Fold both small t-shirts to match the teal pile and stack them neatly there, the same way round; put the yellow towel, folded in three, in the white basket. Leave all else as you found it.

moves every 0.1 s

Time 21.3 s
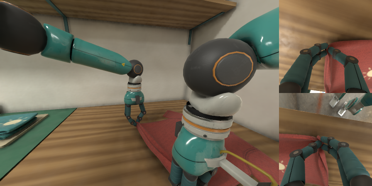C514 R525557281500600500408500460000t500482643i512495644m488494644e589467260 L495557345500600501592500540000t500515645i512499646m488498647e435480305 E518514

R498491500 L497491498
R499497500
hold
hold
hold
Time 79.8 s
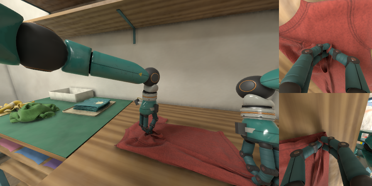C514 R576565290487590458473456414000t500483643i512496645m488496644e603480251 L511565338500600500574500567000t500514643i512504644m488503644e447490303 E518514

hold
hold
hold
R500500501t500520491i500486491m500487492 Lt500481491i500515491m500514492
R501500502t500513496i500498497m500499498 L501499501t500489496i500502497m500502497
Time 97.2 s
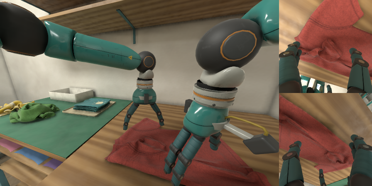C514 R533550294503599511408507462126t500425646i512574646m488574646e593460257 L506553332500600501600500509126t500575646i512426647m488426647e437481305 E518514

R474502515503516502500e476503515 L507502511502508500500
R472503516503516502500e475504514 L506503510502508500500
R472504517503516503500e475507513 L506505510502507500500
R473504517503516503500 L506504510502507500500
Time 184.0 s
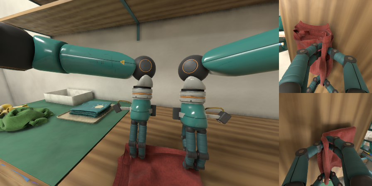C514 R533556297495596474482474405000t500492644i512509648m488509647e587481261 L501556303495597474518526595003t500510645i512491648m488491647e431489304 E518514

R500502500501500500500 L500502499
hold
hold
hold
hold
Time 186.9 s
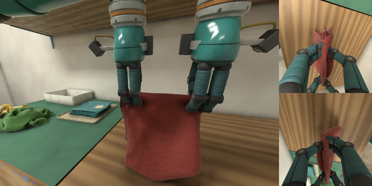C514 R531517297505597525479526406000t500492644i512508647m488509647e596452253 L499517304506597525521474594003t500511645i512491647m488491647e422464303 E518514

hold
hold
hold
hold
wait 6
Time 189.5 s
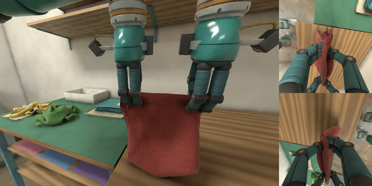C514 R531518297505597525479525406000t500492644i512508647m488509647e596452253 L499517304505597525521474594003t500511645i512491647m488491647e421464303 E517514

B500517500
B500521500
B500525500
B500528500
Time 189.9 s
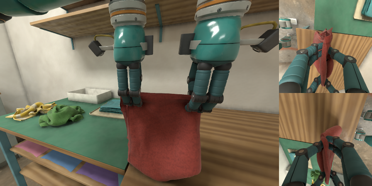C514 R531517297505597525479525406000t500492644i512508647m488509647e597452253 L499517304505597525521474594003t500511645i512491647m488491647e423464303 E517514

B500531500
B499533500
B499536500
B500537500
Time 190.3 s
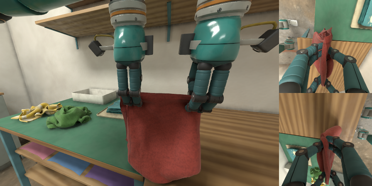C514 R531517297505597525479526406000t500492644i512508647m488509647e598452253 L499517304506597525521474594003t500511645i512491647m488491647e423464303 E517514

B500538500
B500538500
B500537500
B500537500
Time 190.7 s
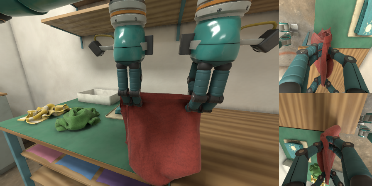C514 R531517297505597525479526406000t500492644i512508647m488509647e598452253 L499517304506597525521474594003t500511645i512491647m488491647e424464303 E518514

B500536500
B500535500
B500532500
B500529499
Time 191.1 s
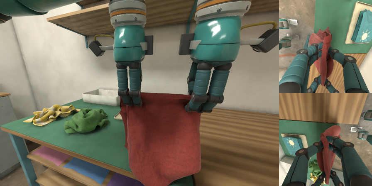C514 R531517297505597525479525406000t500492644i512508647m488509647e598452253 L499517304506597525521474594003t500511645i512491647m488491647e423464303 E518514

B500526499
B500522500
B500518501
B500514500
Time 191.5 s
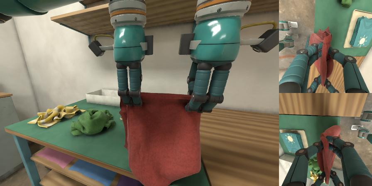C514 R531517297505597525479525406000t500492644i512508647m488509647e597452253 L499517304506597525521474594003t500511645i512491647m488491647e423464303 E518514

B500510500
B500505500
hold
L501500500 B501500500
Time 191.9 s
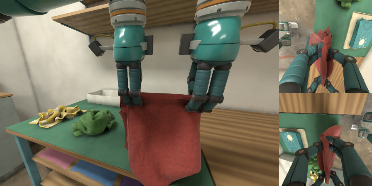C514 R531517297505597525479526406000t500492644i512508647m488509647e596452253 L499517304506597525521474594003t500511645i512491647m488491647e422464303 E518514

B502501500
B503502500
B503503500
B504504501
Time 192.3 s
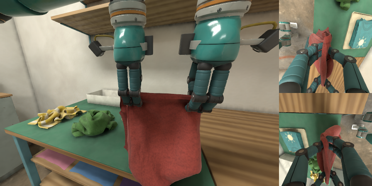C514 R531517297505597525479525406000t500492644i512508647m488509647e596452253 L499517304506597525521474594003t500511645i512491647m488491647e422464303 E518514

B505504501
B506504501
B506505501
B506506501
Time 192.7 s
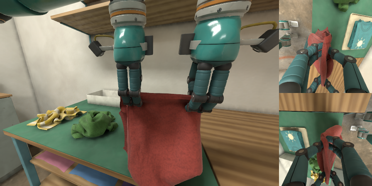C514 R531517297505597525479525406000t500492644i512508647m488509647e596452253 L499517304506597525521474594003t500511645i512491647m488491647e422464303 E517514

B507506501
B507506501
B508506501
B508506501
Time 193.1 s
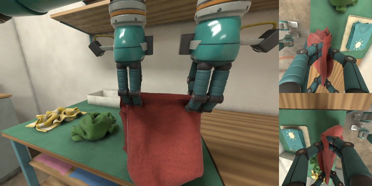C514 R531517297505597525479526406000t500492644i512508647m488509647e596452253 L499517304506597525521474594003t500511645i512491647m488491647e422464303 E518514

B509506501
B509507501
B508507501
B508507501
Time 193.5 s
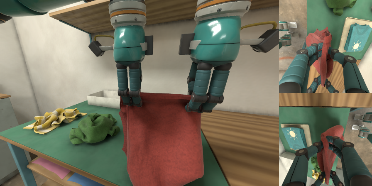C514 R531517297505597525479525406000t500492644i512508647m488509647e596452253 L499517304506597525521474594003t500511645i512491647m488491647e422464303 E518514

B508507501
B508506501
B508506501
B508506501
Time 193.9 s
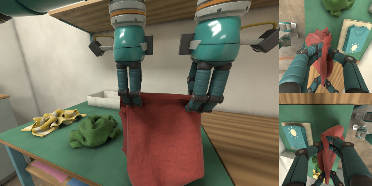C514 R531517297505597525479525406000t500492644i512508647m488509647e596452253 L499517304506597525521474594003t500511645i512491647m488491647e422464303 E518514

B507506501
B506505501
B506505501
B505504501
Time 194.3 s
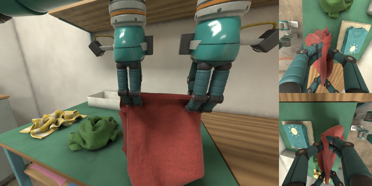C514 R531517297505597525479526406000t500492644i512508647m488509647e596452253 L499517304506597525521474594003t500511645i512491647m488491647e422464303 E518514

B505503501
B504503500
B503503500
B502502500
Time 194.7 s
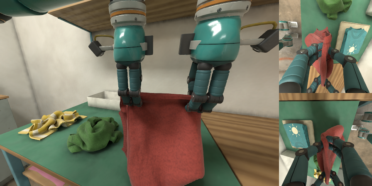C514 R531517297505597525479525406000t500492644i512508647m488509647e596452253 L499517304506597525521474594003t500511645i512491647m488491647e422464303 E517514

hold
hold
hold
hold
hold
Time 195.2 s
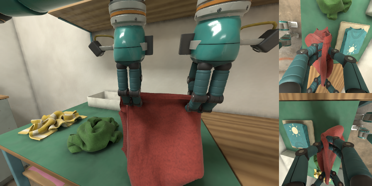C514 R531517297505597525479526406000t500492644i512508647m488509647e596452253 L499517304506597525521474594003t500511645i512491647m488491647e422464303 E518514

hold
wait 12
R499499499 L499499499
R497498498499500500500 L497498498499500500500
R495497497498500500500 L496497497498500500500
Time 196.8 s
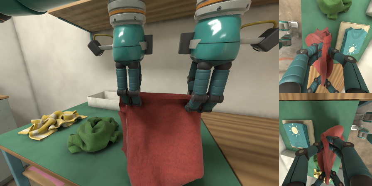C514 R530517297505597524479525406000t500492644i512508647m488509647e595452253 L498517304506597525521475594003t500511645i512491647m488491647e421464303 E518514

R494497496498501501500 L494497497498501501500
R493496494497501501500 L493496496497501501500
R492495493497501501500 L493495495497501501500
R491494494497501501500 L492494495497501501500
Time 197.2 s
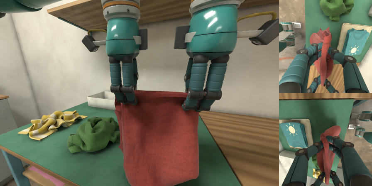C514 R527515294504598521477521405000t500492644i512508647m488509647e594451254 L495515302505598521522479595003t500511645i512491647m488491647e419463302 E518514

R491494494496501501500 L491494495497501501500
R492495494496501500500 L491495495496501501500
R492495494497501500500 L492495494496501501500
R491495494497501501500 L492495495497501501500
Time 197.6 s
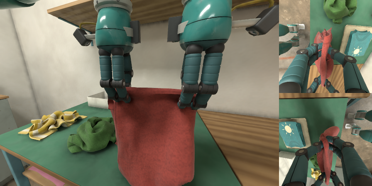C514 R524513292504599516476516404000t500492644i512508647m488509647e591450256 L492513299504599515524484596003t500511645i512491647m488491647e415462301 E518514

R491494493497501501500 L492494495497501501500
R492495493496500501500 L492495495496501501500
R492495494496500501500 L492495494496501501500
R491495494497501501500 L492495494497500501500
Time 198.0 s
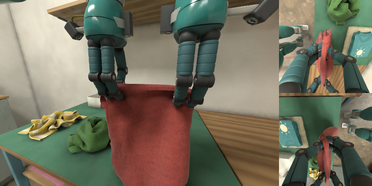C514 R520511289503599510475510404000t500492644i512508647m488509647e588449257 L488511297503599510526489596003t500511645i512491647m488491647e413461300 E518514

R491494494497501501500 L492494495497500501500
R492495494497501500500 L492495496497501500500
R494496495497501500500 L494496497497501500500
R495497497 L495497497
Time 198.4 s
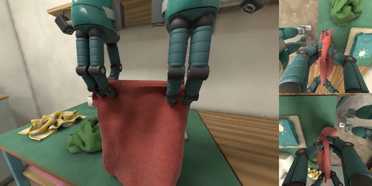C514 R517509286502600506474506404000t500492644i512508647m488509647e586448258 L485509295502600506527493596003t500511645i512491647m488491647e410460299 E517514

R497498498499500501500 L497498498499500501500
hold
hold
L500500500
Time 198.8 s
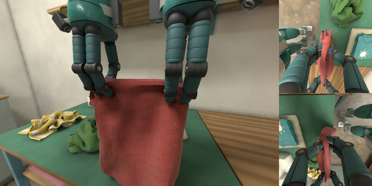C514 R516508285501600505474505404000t500492644i512508647m488509647e585448258 L484508294501600505527495596003t500511645i512491647m488491647e409460299 E518514

hold
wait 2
L500499500
R500499500
hold
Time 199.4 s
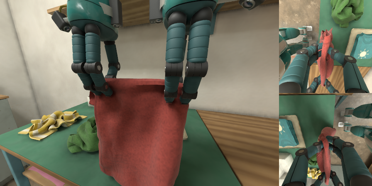C514 R516508285501600505474505404000t500492644i512508647m488509647e586448258 L484508294501600505527495596003t500511645i512491647m488491647e409460299 E518514

hold
hold
B498499500
B490493499
B479484497
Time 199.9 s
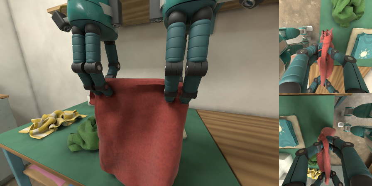C515 R516508285502600505474505404000t500492644i512508647m488509647e585448258 L484508294502600505527495596003t500511645i512491647m488491647e409459299 E518514

B469477495
B465473495
R501499498 B466475495
B474481496
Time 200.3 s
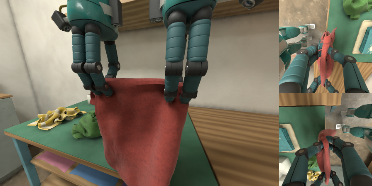C514 R516508286501600505474506404000t500492644i512508647m488509647e584448261 L484508294501600506527494596003t500511645i512491647m488491647e408460301 E517514

B486490498
B496496500
B501497500
B502493500
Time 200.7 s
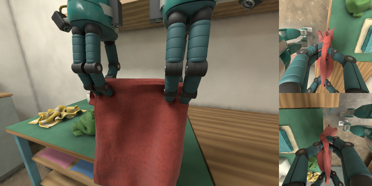C514 R516508286502600505474505404000t500492644i512508647m488509647e586448258 L484508294501600505527495596003t500511645i512491647m488491647e409460298 E518514

B501488500
B500484500
B499481500
B499477500
